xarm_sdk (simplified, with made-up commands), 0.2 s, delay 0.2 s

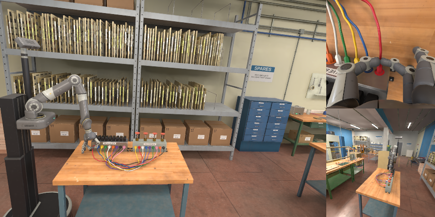R 525 35 56, 23 -4 -97, -97 4 -23, 0, tips 0 -13 159, 30 95 177, 0 9 161, -30 95 176. Base. Camera 866 -1671 925, 18 95 -24, 98 -17 8
arm.set_servo_cartesian([524.8, 35.1, 55.7, -166.4, -1.6, -92.9])
arm.set_gripper_position(0)
arm.move_thumb(0.0, -12.8, 159.0)
arm.move_index(30.3, 94.7, 176.5)
arm.move_middle(0.0, 8.9, 161.5)
arm.move_ring(-30.3, 94.5, 176.3)
base.move(0.0, 0.0, 0.0)

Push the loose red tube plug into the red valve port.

arm.set_servo_cartesian([525.2, 45.3, 56.7, -166.1, -1.0, -92.0])
arm.move_thumb(0.0, 2.7, 148.3)
arm.move_index(30.3, 94.4, 176.7)
arm.move_middle(0.0, -15.5, 143.6)
arm.move_ring(-30.3, 95.2, 176.4)
base.move(0.0, 0.0, 0.1)
